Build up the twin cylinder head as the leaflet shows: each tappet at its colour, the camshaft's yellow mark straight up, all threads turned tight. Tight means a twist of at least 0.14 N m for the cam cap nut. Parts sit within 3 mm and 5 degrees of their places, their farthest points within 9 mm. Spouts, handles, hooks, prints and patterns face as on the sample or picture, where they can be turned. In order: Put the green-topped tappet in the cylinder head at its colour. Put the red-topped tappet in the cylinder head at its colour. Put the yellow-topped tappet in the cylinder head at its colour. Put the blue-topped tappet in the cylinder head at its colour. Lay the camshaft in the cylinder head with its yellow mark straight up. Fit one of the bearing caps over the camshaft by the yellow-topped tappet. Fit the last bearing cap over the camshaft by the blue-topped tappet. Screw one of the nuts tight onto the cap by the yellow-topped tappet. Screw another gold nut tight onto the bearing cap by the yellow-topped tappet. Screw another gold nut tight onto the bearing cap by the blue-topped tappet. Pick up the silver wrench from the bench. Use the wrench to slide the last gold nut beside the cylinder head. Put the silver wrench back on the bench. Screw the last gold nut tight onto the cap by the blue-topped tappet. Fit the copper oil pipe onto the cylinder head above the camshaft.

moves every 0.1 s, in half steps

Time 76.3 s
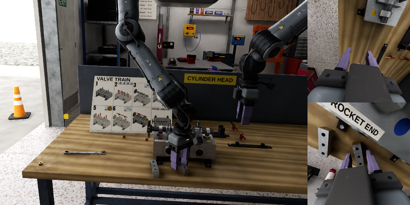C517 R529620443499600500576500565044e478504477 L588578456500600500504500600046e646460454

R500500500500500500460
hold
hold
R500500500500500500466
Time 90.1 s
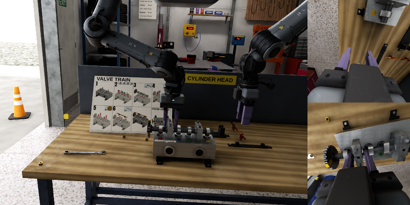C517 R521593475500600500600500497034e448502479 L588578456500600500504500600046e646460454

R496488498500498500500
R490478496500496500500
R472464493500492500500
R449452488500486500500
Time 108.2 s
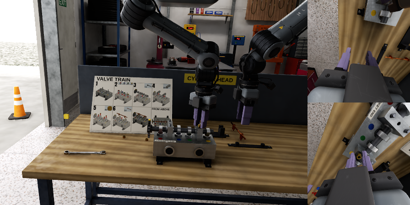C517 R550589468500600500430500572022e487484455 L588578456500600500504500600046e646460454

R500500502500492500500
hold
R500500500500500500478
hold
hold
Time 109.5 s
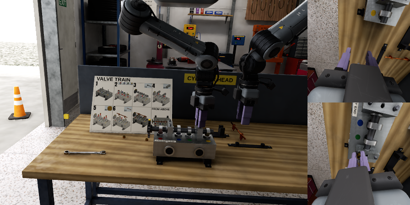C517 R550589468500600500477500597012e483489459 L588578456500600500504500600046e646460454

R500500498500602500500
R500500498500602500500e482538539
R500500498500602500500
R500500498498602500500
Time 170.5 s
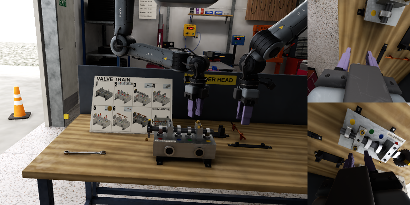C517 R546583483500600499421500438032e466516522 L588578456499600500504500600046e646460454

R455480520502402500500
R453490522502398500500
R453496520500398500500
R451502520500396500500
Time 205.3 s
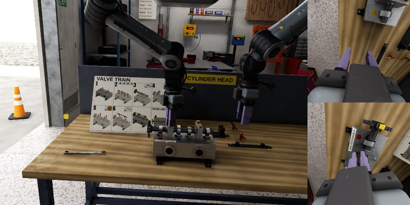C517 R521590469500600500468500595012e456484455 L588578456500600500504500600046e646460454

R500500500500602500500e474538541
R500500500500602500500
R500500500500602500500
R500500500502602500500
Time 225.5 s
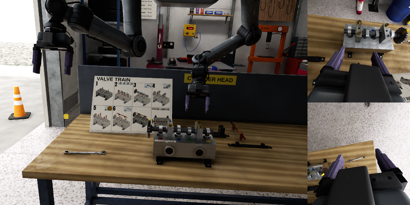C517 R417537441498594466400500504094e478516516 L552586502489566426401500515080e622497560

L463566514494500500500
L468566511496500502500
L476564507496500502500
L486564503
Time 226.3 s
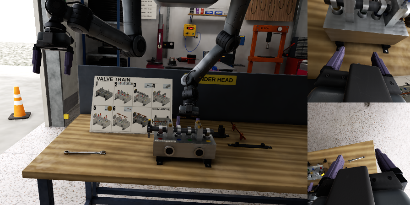C517 R416537441498594466400500504094e478516516 L544613504488563423401500515080e594506554

L498538498
L500530500
L500520500
L502512502
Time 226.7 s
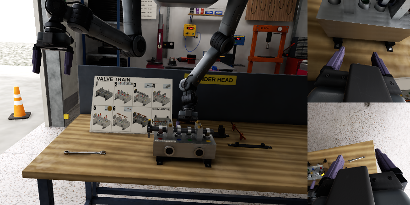C517 R416537441498594466400500504094e478516516 L544618504488563423401500515080e586508550

hold
L500502500
hold
hold
hold
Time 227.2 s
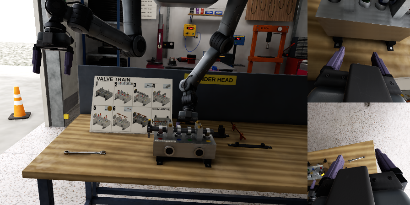C517 R416537441498594466400500504094e478516516 L544619504488563423401500515080e585508549

Re492500504 L500500500
Re476500511
Re465502516
Re459502518
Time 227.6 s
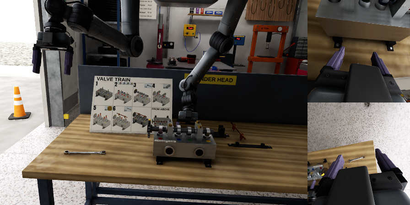C517 R416537441498594466400500504094e473516519 L544619504488563423401500515080e585508549

Re457500516
R500500500500500500460e455498514
R500508504502494500460e472498509
R500520508504486502460e502500502
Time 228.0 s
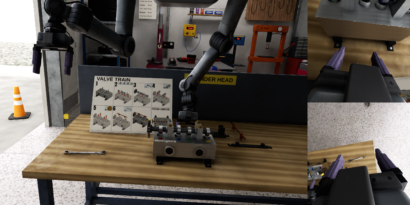C517 R416538441499594467400499502094e465516521 L544619504488563423401500515080e585508549

R503542514506472506500e530502495
R503564524508456510500e546502490
R503576530510446510460e553500486
R503582532512442509466
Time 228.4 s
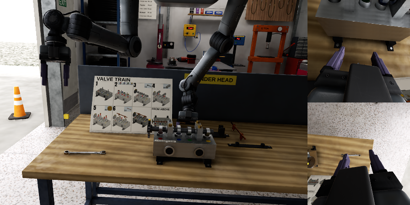C517 R417551446503596473404495471051e474516519 L544619504488563423401500515080e585508549

R503584532510440510500
R503584532508440508500
R503586534508440506500
R503584534508438506500
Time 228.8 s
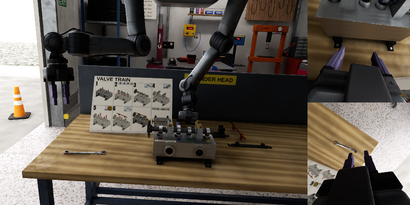C517 R418570453508598482428494431032e484515514 L544619504488563423401500515080e585508549

R503584534508438504500
R503584532506438502500
R501584532506438500500
R501582534504440500500
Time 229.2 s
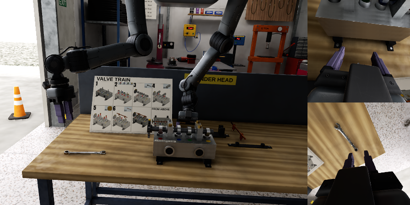C517 R419589461514599493468498405032e484515512 L544619504488563423401500515080e585508549

R501580532502444498500
R505576526502450496500e469504513
R505568518502466498500e465504518
R507562514502482498500e470502509
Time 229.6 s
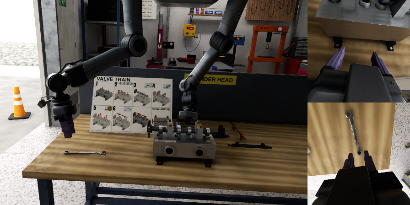C517 R419606466517599501505500400032e478515514 L544619504488563423401500515080e585508549

R508552506500492500500
R508544500
R506532500
R502518500
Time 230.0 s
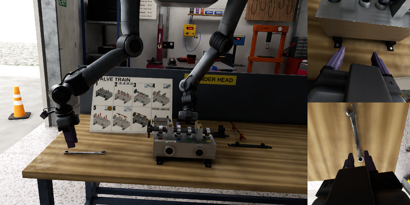C517 R421616467517599502509500400032e474516514 L544619504488563423401500515080e585508549

R500508500
hold
hold
hold
R500506502
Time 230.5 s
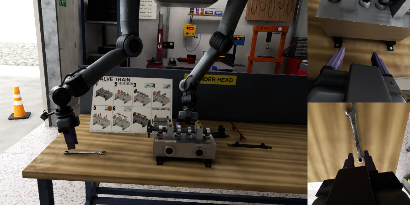C517 R421617467517599501508500400032e473516513 L544619504488563423401500515080e585508549

R502512502500500498500
R504520500
R504528498
R506526500
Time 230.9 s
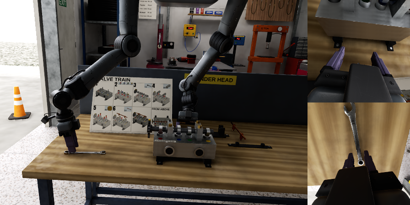C517 R422621467518598501508500400032e471516512 L544619504488563423401500515080e585508549

R504518502
R502510500
R500504500
hold
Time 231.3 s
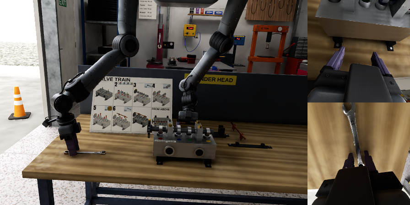C517 R422624467518598501508500400032e470515511 L544619504488563423401500515080e585508549

R500500500500500500468
hold
R500500500
hold
hold
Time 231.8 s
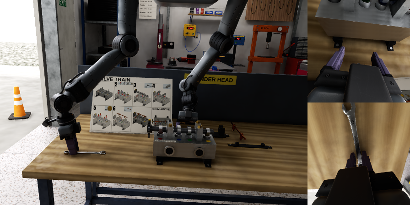C517 R422624467518598501508500400021e470515511 L544619504488563423401500515080e585508549

hold
hold
R502496498
R506492494
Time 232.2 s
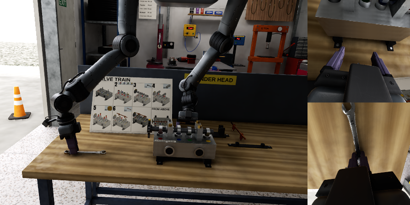C517 R423623467518598501508500400012e470515511 L544619504488563423401500515080e585508549

R515486485
R527484477500498500500
R541484466
R552486460
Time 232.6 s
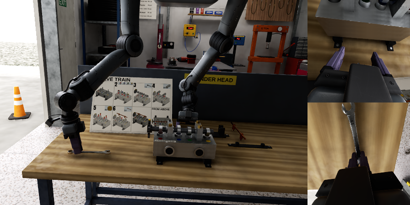C517 R430620461517598501509500400012e474515512 L544619504488563423401500515080e585508549

R562490453500498500500
R570494451500496500500e528496489
R578496449500496498500e527496485
R584498446500496498500e525496485
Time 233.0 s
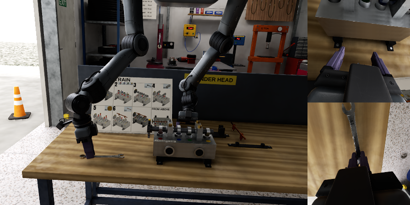C517 R444619451518598502511500401012e480515510 L544619504488563423401500515080e585508549

R584502452500494500500e523496485
R586502456500492500500
R588502460500490500500
R591502466500488500500e506500500
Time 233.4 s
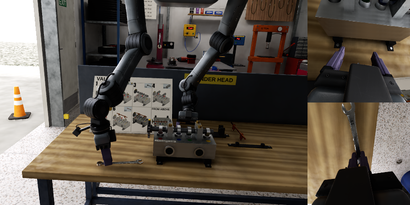C517 R463619441517598503517500402012e485514507 L544619504488563423401500515080e585508549

R595504472500488500500e504500502
R593506478500486498500e504498494
R587504478498482498500e503496488
R577504483500480500500e505496482
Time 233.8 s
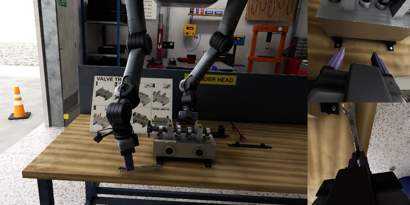C517 R483620436517598505528500404012e485513506 L544619504488563423401500515080e585508549

R568508487500474500500
R558508492500470498500
R548506494500470498500
R542506496500470500500
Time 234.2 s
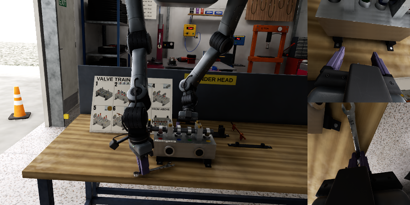C517 R497622434516598509548500412012e486512500 L544619504488563423401500515080e585508549

R536506498500470500500e491496480
R528504501500474498500
R518502499500482498500
R512502499500490500500
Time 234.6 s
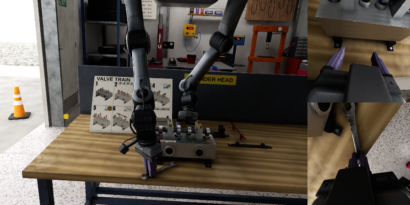C517 R503623433514598511565500424012e485512497 L544619504488563423401500515080e585508549

hold
R500500500500498500500
hold
hold
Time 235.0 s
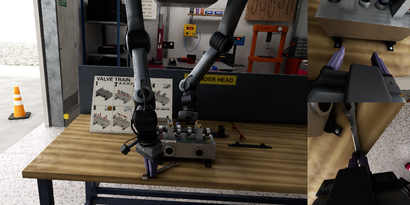C517 R504623433513598512566500425012e485511496 L544619504488563423401500515080e585508549

R504500500500496500500
R506500500500492500500
R512500499500484500500
R516500501500476500500
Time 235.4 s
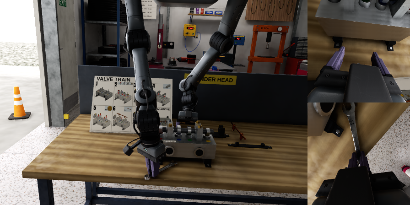C517 R506623433512598513573500431012e485511495 L544619504488563423401500515080e585508549

R518502501500472500500
R520502501500472500500
R520500501500470500500
R522500503500468500500
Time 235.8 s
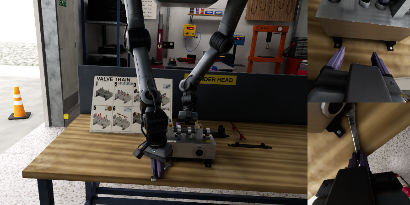C517 R510624434508599515587500450012e485510491 L544619504488563423401500515080e585508549

R520498503500468500500
R520498505500468500500
R522500509500468498500
R525500513500468498500
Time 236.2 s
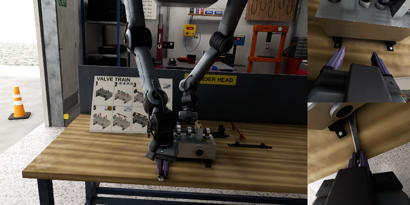C517 R514624435505599516595500470012e485509488 L544619504488563423401500515080e585508549

R525500519500472500500
R523500523502474500500
R519500527502480500500
R513500529500486500500
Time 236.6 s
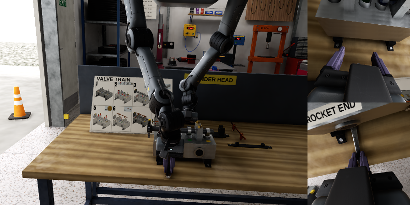C517 R519624440502598517600500490012e486509490 L544619504488563423401500515080e585508549

R509500532500490500500
R505500530500494500500
R503500524
R501500522
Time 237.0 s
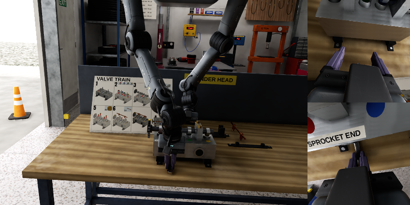C517 R521624447501599517600500494012e485512497 L544619504488563423401500515080e585508549

R501500514
R502500508
hold
hold
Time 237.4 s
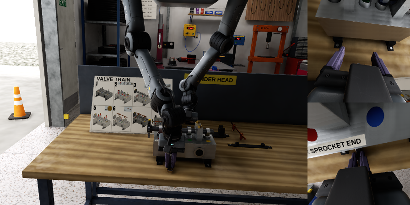C517 R521624448501599517600500494012e484512499 L544619504488563423401500515080e585508549

hold
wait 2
R500498500500502500500
R500498500500508500500
R498500500500512500500
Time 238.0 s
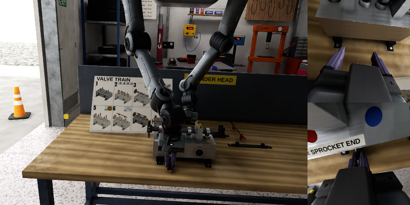C517 R521624448502599517600500490012e484513499 L544619504488563423401500515080e585508549

R500500498500512500500
R500500498500514500500
R500500498500518500500
R500500500500520500500
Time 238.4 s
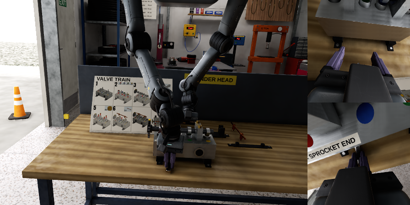C517 R521624448504599517598500478012e484513500 L544619504488563423401500515080e585508549

R500500500500522500500
R498500500500524500500
R498500498500524500500
R498500498500524500500
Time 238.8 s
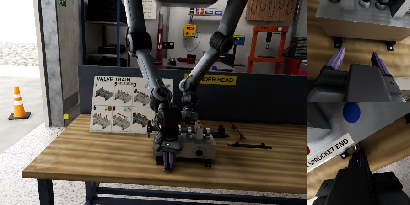C517 R520624448507599516592500461012e485513503 L544619504488563423401500515080e585508549

R496498496500526500500
R494500498500526500500
R494500498500526500500
R496500496500528500500
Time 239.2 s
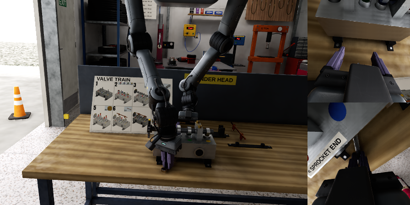C517 R519624447510599514582500443012e486513505 L544619504488563423401500515080e585508549

R494500494500528500500
R494500496500528500500
R492500498500528500500
R494500496500528500500e498500508
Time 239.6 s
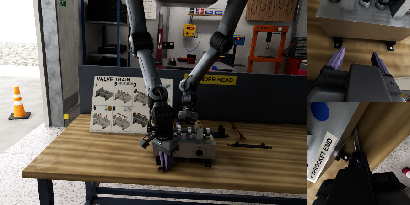C517 R518624447513599511568500426012e487513507 L544619504488563423401500515080e585508549

R494498494500528500500
R492500496500528500500
R492500498502528500500
R494500496500528500500e496502508
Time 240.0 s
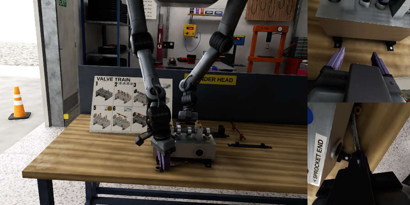C517 R516624446515598509552500415012e488513509 L544619504488563423401500515080e585508549

R494498494500528500500
R492500496500528500500
R496500498500526500500e496502508
R496500498500526500500
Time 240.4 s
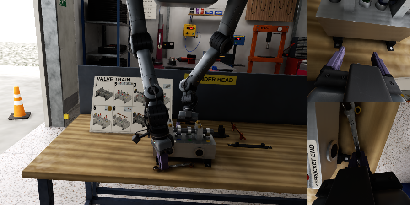C517 R515624445516599505531500405012e487514511 L544619504488563423401500515080e585508549

R492500496500526500500e496502508
R496500496500524500500e494502506
R498500498500522500500
R498500498500520500500
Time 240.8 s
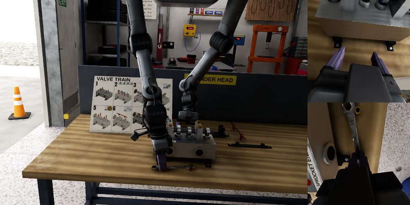C517 R514624444517599502512500401012e487514513 L544619504488563423401500515080e585508549

R498500498500514500500
R498498498500510500500e496500502
R500498500500508500500e492502502
Re492502500
